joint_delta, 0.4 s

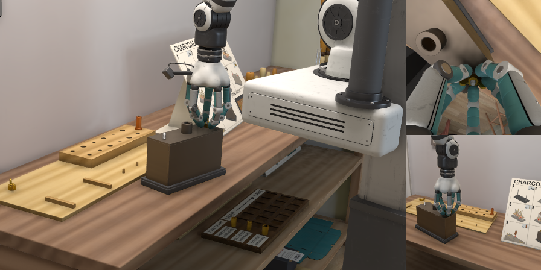R joints 9 26 127 0 26 84, 461 -60 135, 0 0 -100, -4 -100 0, 22, tips 0 -17 147, 17 -5 147, 15 13 147, -12 17 147, -21 -3 148. Torso joints 745. Base. Camera -531 1188 580, 60 -75 -29, -77 -64 6

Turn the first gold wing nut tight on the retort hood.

R499492505503500412489t500508500i491503499m491495499r500500500l504498499 B500500500
